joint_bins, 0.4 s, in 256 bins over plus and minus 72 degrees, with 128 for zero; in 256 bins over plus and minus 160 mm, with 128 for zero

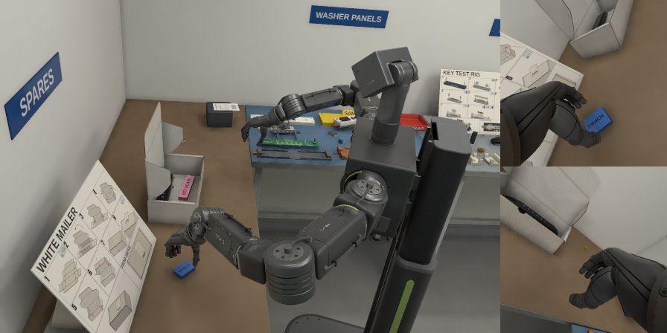R joints 102 84 -105 132 49 -54 57, 478 -292 937, 21 2 -98, 97 9 21, 38, tips 13 14 105, 18 65 106, 3 65 105, -10 65 102, -23 66 92. L joints 96 74 -110 117 69 -44 29, 489 278 854, -3 2 -100, -92 39 3, 54, tips 12 -6 104, 18 -73 105, 3 -73 106, -11 -73 102, -23 -74 92. Torso joints 642. Base. Camera 122 1147 1709, 21 -83 -51, -95 -29 8

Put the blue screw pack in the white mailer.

128 128 128 128 128 127 128 118 128 128 128 128 128 128 128 128 128 128 128 128 128 128 128 128 128 128 128 128 128 128 173 128 128 128 128 128 128 128 128 128 128 128 128 128 128 128 128 128 128 128
